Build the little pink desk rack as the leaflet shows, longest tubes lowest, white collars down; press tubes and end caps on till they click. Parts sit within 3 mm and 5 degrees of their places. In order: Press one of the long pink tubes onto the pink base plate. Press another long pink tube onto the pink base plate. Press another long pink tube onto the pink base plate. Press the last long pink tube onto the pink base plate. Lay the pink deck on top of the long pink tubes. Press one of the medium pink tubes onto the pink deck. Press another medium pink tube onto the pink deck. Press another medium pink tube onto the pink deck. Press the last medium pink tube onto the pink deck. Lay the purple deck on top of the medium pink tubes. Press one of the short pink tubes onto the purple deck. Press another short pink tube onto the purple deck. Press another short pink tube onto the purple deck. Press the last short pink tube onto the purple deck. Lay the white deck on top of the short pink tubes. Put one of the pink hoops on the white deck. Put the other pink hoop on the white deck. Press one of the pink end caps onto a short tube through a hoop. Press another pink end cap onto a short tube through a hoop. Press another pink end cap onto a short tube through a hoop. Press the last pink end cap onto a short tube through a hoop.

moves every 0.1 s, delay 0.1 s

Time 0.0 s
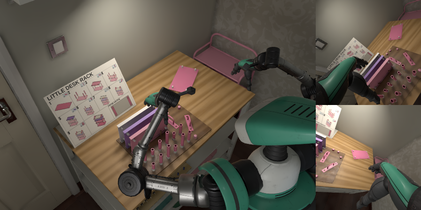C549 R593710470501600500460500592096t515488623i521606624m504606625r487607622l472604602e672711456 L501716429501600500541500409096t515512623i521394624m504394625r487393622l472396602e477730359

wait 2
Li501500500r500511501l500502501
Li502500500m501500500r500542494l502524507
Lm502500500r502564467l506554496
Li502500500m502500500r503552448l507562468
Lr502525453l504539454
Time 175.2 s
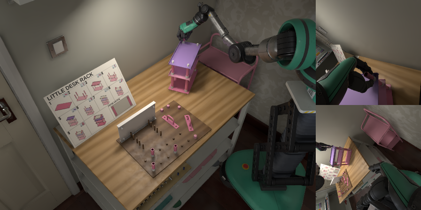C549 R694729533414512450473572564096t515488623i521606624m504606625r487607622l472604602e795701474 L538734590494600506599505510013t515468624i524440626m506441625r490457556l478459551e601702512

Lt500504500i499495500r500502506l500501504
Lm500497500r500501504l500501503
L500496500t500501501i500498500m500498500r500501507l500500506
L500481500t500502501i500497500m500498500r500501505
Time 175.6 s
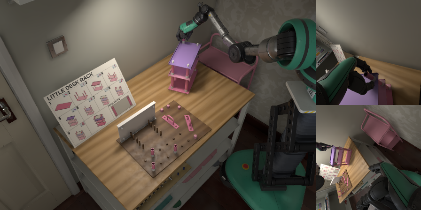C549 R694729533414512450473572564096t515488623i521606624m504606625r487607622l472604602e795701474 L538734590494600506599505510024t515473624i523434626m506433626r490459561l478460555e601702512

L499467497t500502500i500498500
L495471480499500501500
L490485460498500502500r500500501
L486499447497500502500
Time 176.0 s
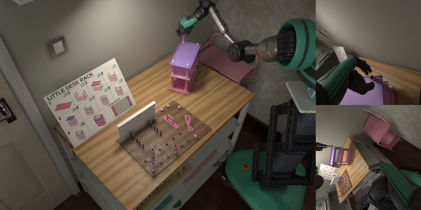C549 R694729533414512450473572564096t515488623i521606624m504606625r487607622l472604602e795701474 L537724586493600506599506510029t515475624i523431626m506431626r490460565l478461559e599705508

L484505443498500502500
L483509442498500502500e492526456
L484511443e493523455
L484511443498500501500
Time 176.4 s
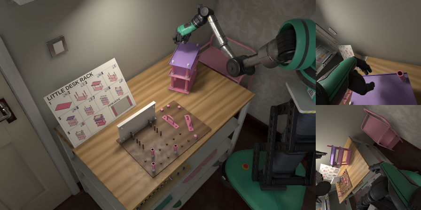C549 R694729533414512450473572564096t515488623i521606624m504606625r487607622l472604602e795701474 L531726563490599504599509510029t515475624i523431626m506431626r490460566l478461559e596716491

L483512443
L483512444498500501500
L483513444
L483513444
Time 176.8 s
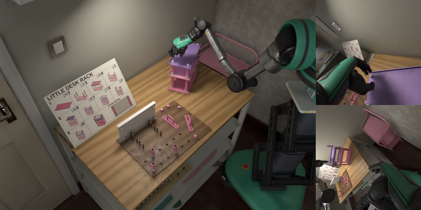C549 R694729533414512450473572564096t515488623i521606624m504606625r487607622l472604602e795701474 L524731540489599502599510509029t515475624i523431626m506431626r490460566l478461559e597722474

L483513444499500501500e506507459
L484514445e507505460
L484514445e509503462
L484515445499500500500
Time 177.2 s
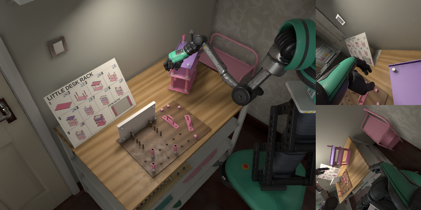C549 R694729533414512450473572564096t515488623i521606624m504606625r487607622l472604602e795701474 L517737517489599502599511509029t515475624i523431626m506431626r490460566l478461559e601725457

L484514445498501500500
L484515446
L484515446
L484515445e510495470
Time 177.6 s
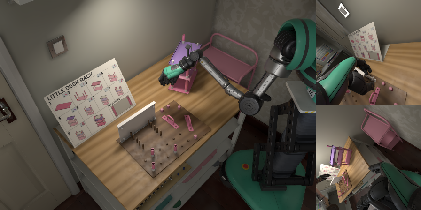C549 R694729533414513450473572564096t515488623i521606624m504606625r487607622l472604602e795701474 L511743495489599501599511508029t515475624i523431626m506431626r490460566l478461559e606725445

L484515445499501500500
L484516445
L485517445499501500500
L485516445
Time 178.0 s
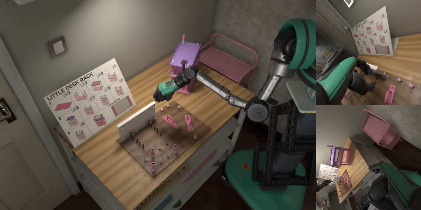C549 R694729533414513450473572564096t515488623i521606624m504606625r487607622l472604602e795701474 L504750472490599500599510507029t515475624i523431626m506431626r490460566l478461559e609722434

L486516445500501500500
L486516445500502500500
L486517445499502499500
L486517445
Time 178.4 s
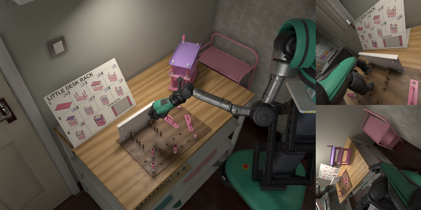C549 R694729533414512450473572564096t515488623i521606624m504606625r487607622l472604602e795701474 L499757450490600500599510504029t515475624i523431626m506431626r490460566l478461559e609718425

L487517446500502499500
L489520449500503498500
L490522455499503498500
L495519472499502498500
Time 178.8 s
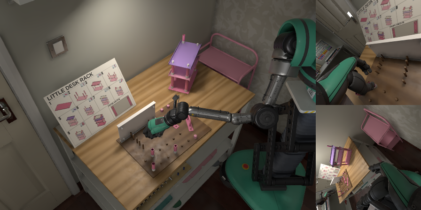C549 R694729533414512450473572564096t515488623i521606624m504606625r487607622l472604602e795701474 L494765428493600500600507501029t515475624i523431626m506431626r490460566l478461559e605712419

L498512489
L500506500
L500503502500500501500
hold
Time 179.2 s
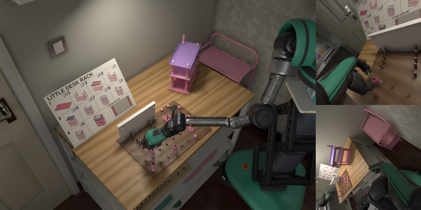C549 R694729533414513450473572564096t515488623i521606624m504606625r487607622l472604602e795701474 L493769423494600500600506500029t515475624i523431626m506431626r490460566l478461559e604711419

hold
hold
L500508499t501498500i500502500m500502500
L500516498t501493499i500504499m500504499r500500498l501500499
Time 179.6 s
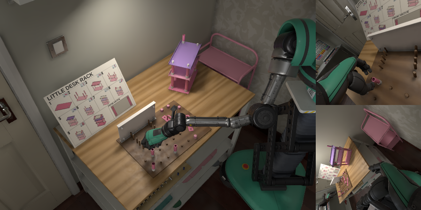C549 R694729533414513450473572564096t515488623i521606624m504606625r487607622l472604602e795701474 L493770423494600500600506500029t515475624i523431626m506431626r490460566l478461559e604712419

L499521499t500499500i500501500m500501500r500501500l501500500
L499522500t500495499i500503499m500503499r500500499
L499523500t500501500i500500501m500500501r500500501l500500501
L500522499t500497500i500501500m500502500
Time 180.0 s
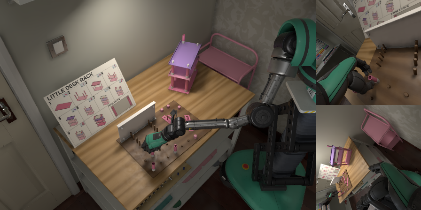C549 R694729533414513450473572564096t515488623i521606624m504606625r487607622l472604602e795701474 L493779423494600500600506500021t515471624i523435625m506434625r490460565l479461559e602713422

L500514500t500502501i500499500m500499500
hold
Lm500499500
Lt500498500i500502500m500503500
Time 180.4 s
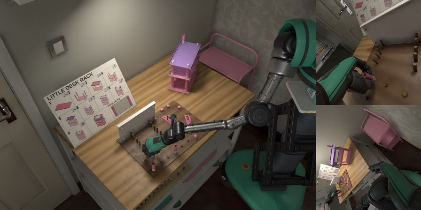C549 R694729533414513450473572564096t515488623i521606624m504606625r487607622l472604602e795701474 L492783423494600500600506500023t515472624i523434625m506434625r490460566l479461560e601713423

Lt500495500i500504500m500505500
Lt500495500m500505500
Lt500495500i500504500m500505500
Lt500495500i500504500m500505500
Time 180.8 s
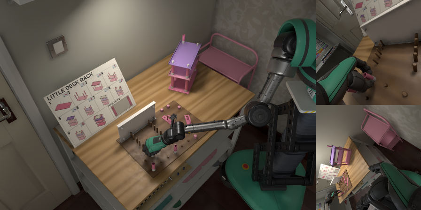C549 R694729533414513450473572564096t515488623i521606624m504606625r487607622l472604602e795701474 L493783423494600500600506500013t515467625i523438625m506439625r490460566l479461560e601713423

Li500504500m500505500
Lt499500500i500504500m500500499
Li500505500m500499499
Lt500494498i500501499m500503498
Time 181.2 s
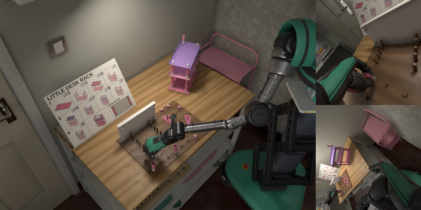C549 R694729533414512450473572564096t515488623i521606624m504606625r487607622l472604602e795701474 L493783423494600500600506500011t515467625i524442626m506440625r490460566l479461560e601713423

Lt501487497i499502499m500507499r500500498l500500498
L501497501t502488497i499501499m500506499r500500497l501500497
L501481503501502499500t501489497i499503499m499506498
L502463507503505497500t501489496i499505498m499507497r500500497l501499497
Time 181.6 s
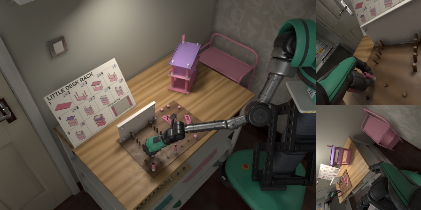C549 R694729533414513450473572564096t515488623i521606624m504606625r487607622l472604602e795701474 L493781423494600500600506499008t516464625i523441625m507441626r490460563l479461557e602713422

L506455519504507496500r500500497
L511458531504507495500t501487496i499506498m500508497l500500498
L514463540504506496500t501486495m500508496r500500497l500500498
L515468545504506496500t500485495i499506498l500500498
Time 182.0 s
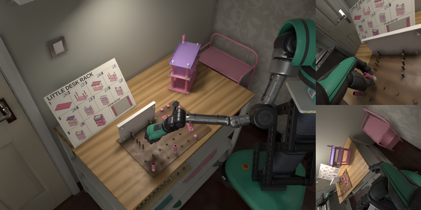C549 R694729533414513450473572564096t515488623i521606624m504606625r487607622l472604602e795701474 L496764434499600506599501490008t516464624i523441625m506442626r490460560l479460554e604710417

L516472547503505497500r500499497l500499498
L517473548503504497500l500499498
L517475549502504497500
L517477550502504498500r499499498l500499498
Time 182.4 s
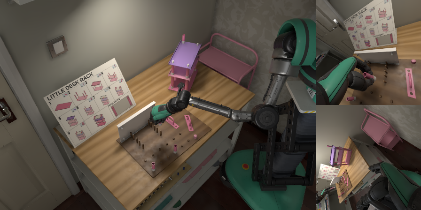C549 R694729533414513450473572564096t515488623i521606624m504606625r487607622l472604602e795701474 L503752453503600509599498484007t516464624i524441625m507442625r490459558l479459552e606711418

L518478551502503498500
L518479550502502498500
L518480550501502498500t499486495m499508496r500498499
L519481551501502499500
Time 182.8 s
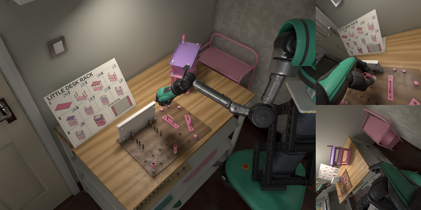C549 R694729533414513450473572564096t515488623i521606624m504606625r487607622l472604602e795701474 L510744474506599511598497480007t516464624i524441625m506442625r490458556l478458551e603713422

L519482551501502499500
L519483551501502499500
L519484551501502499500
L520484551500502500500e482501518
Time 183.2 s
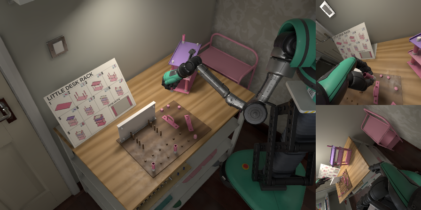C549 R694729533414513450473572564096t515488623i521606624m504606625r487607622l472604602e795701474 L518737495507599511597496478007t516464624i523441625m506442625r490457556l478458551e598716429

L520484551
L521485551500501500500
L521486551
L521486551500502500500
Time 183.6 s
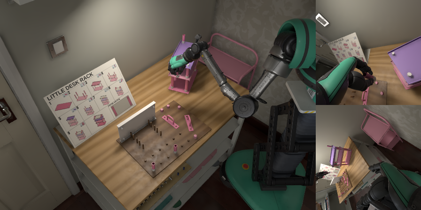C549 R694729533414513450473572564096t515488623i521606624m504606625r487607622l472604602e795701474 L526731516506599511597496476007t516464624i523441625m506442625r490457556l478458551e591716439

L521487551
L522488551e480494533
L523488551500500500500
L524489551500500501500
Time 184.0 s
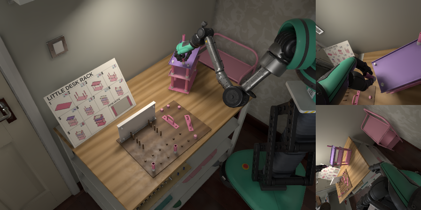C549 R694729533414513450473572564096t515488623i521606624m504606625r487607622l472604602e795701474 L535725537506599510597497475007t516464624i523441625m506442625r490457556l478458551e583714453

L524490551499500501500t498487495
L525490551499501502500
L525490551499500502500
L526492551499500502500
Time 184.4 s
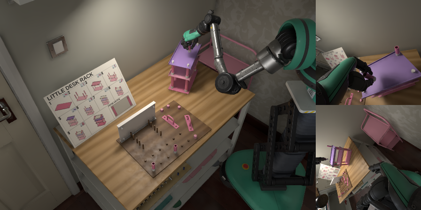C549 R694729533414513450473572564096t515488623i521606624m504606625r487607622l472604602e795701474 L545721558503600508597499475007t515464624i523442625m506442625r490457556l478458551e578710471

L527493551499499502500
L528496550498499503500
L527504545497498505500
L524511538496498506500
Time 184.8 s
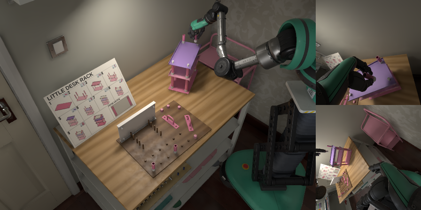C549 R694729533414513450473572564096t515488623i521606624m504606625r487607622l472604602e795701474 L555720578498600504597503478007t515464624i523442625m506442625r490457556l478458551e582706491

L515514523
L506513509500500502500
L501510500
L500505498500500500500
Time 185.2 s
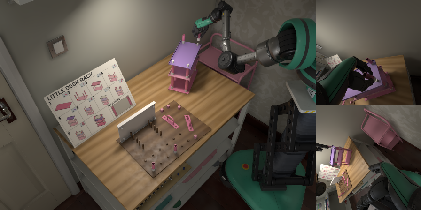C549 R694729533414512450473572564096t515488623i521606624m504606625r487607622l472604602e795701474 L559725584494600501597506479007t515464624i523442625m506442625r490457556l478458551e586706496

L500502499
hold
hold
hold
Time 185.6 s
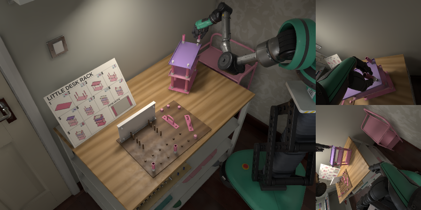C549 R694729533414512450473572564096t515488623i521606624m504606625r487607622l472604602e795701474 L559726583494600501598506479007t515464624i523442625m506442625r490457556l478458551e586706495

Lt499487496m500509496
hold
L499500500
L499504500499500502500
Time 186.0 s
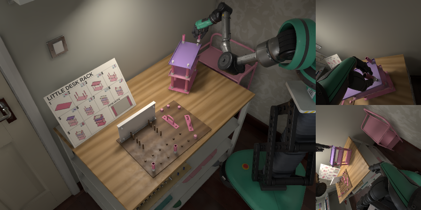C549 R694729533414513450473572564096t515488623i521606624m504606625r487607622l472604602e795701474 L559726583494600501598506479008t515465624i523442625m506442625r490457556l478458551e586706495

L498508500498500503500
L499509500498500503500
L499507500499500501500
L500508500
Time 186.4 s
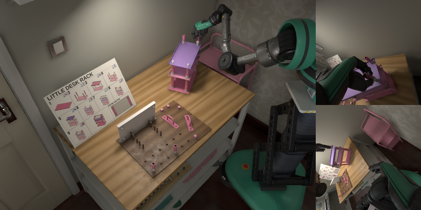C549 R694729533414512450473572564096t515488623i521606624m504606625r487607622l472604602e795701474 L558729583491600499597509478008t515465624i523442625m506442625r490457556l478458551e586707495

L500510500e498501498
hold
hold
L500499500
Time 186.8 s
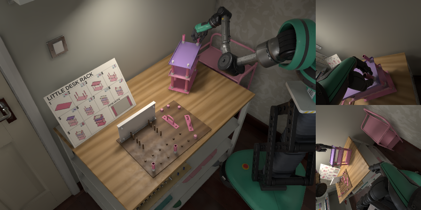C549 R694729533414512450473572564096t515488623i521606624m504606625r487607622l472604602e795701474 L558732583491600499597508478008t515465624i523442625m506442625r490457556l478458551e586707495

hold
L500501500t500483494i499507498m500510495
L500505500t501474490i498511496m499514493r500500501l500500501
L500510500t501473489m499515492
L500512500
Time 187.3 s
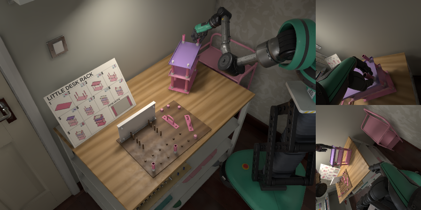C549 R694729533414513450473572564096t515488623i521606624m504606625r487607622l472604602e795701474 L558733584491600499597509479006t515464624i523443625m506442625r490457556l478458551e586707494

L500513499t501476490i498510496r500500499
L500514499t501474489i498511496m499516492l500500499
L499512500
L499503500
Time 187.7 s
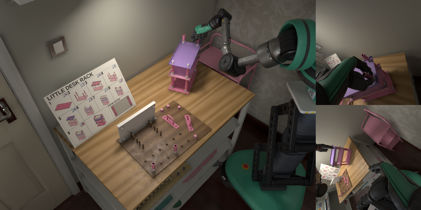C549 R695729533414512450473572564096t515488623i521606624m504606625r487607622l472604602e795701474 L558734583490600500597509479006t515464624i524443625m506442625r490457556l478458551e586708494

L499495500t503472488m499514494
L499494501
Lt503475490i498509496m499513494
Lt502481493i498507497m499511495
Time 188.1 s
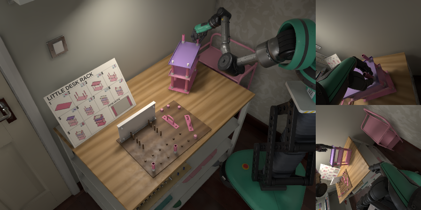C549 R694729533414512450473573564096t515488623i521606624m504606625r487607622l472604602e795701474 L558733584491600499597508478006t516463624i524443625m506442626r490457555l478458550e586707495

L501498499
Li498508497
hold
hold
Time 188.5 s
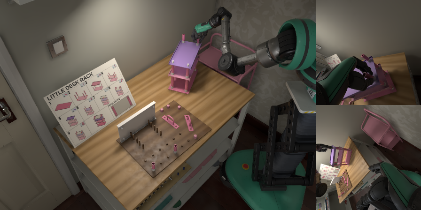C549 R694729533414512450473572564096t515488623i521606624m504606625r487607622l472604602e795701474 L558732583491600499597508478006t516463624i524442625m506442626r490457555l478458550e586707495

L500502500
L500504500t501485495i499506498m500509496
L500504500t500495499i500502500m500503499
Lt500501500i500499500m500499500
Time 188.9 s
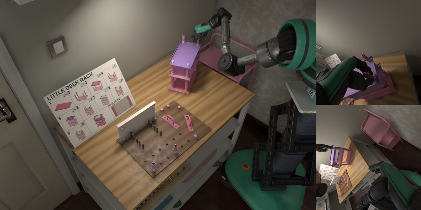C549 R694729533414512450473572564096t515488623i521606624m504606625r487607622l472604602e795701474 L558733583491600499597508478007t515464625i524442625m506442626r490457555l478458550e586707494

Lt500501500i500498500m500498500
Lt500501500i500498500m500498500
Lt500501500i500497500m500497500
Lt500506499i500494500m500494500r500501502l500501501
Lt500508499i500494500l501503503
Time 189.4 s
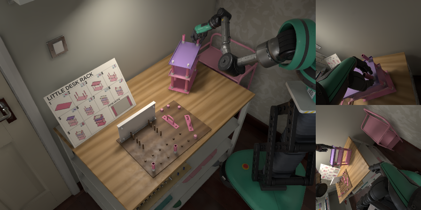C549 R694729533414512450473572564096t515488623i521606624m504606625r487607622l472604602e795701474 L558734583491600499597508478015t515467625i524438625m506437626r490457556l478458551e586707494

Lr500501505l500501504
Lt500503500r500501504l501502504
L500497500t500502500i500498500m501498499r500501507l501500505
L500482500i500497500m501497499
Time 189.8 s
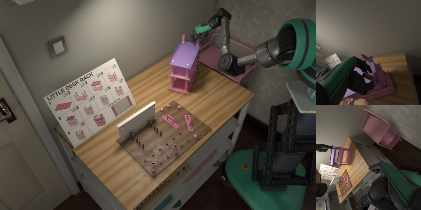C549 R694729533414512450473572564096t515488623i521606624m504606625r487607622l472604602e795701474 L558734583491600499597508478025t515474624i524434625m506434626r490459561l478461556e586707495

L499467497r500501504l501500503
L493470481r500500502l500500502
L486484463
L481497450l500500501e479505455
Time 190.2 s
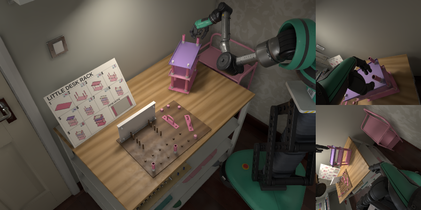C549 R694729533414512450473572564096t515488623i521606624m504606625r487607622l472604602e795701474 L556723576491600499597509479029t515475624i524431625m507431625r490460566l479461559e582707490

L480504446e481504448
L481508444
L482510444499499500500
L483510445499495502500
